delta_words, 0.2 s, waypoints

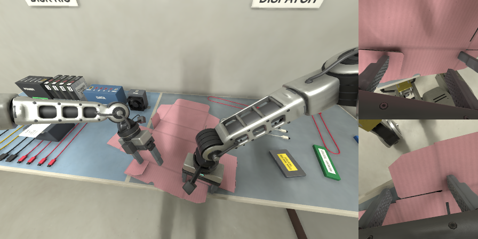R 65 469 156, -5 99 -11, -93 0 37, 88. L -110 437 225, 38 87 -31, 84 -46 -28, 90. Base. Head 0 45. Camera 484, 0 70 71, 100 0 0

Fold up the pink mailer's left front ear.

R down 9 near 2 tipnear 1 ccw 1 tipright 2 open 2 L left 1 down 2 tipaway 0 B500500500
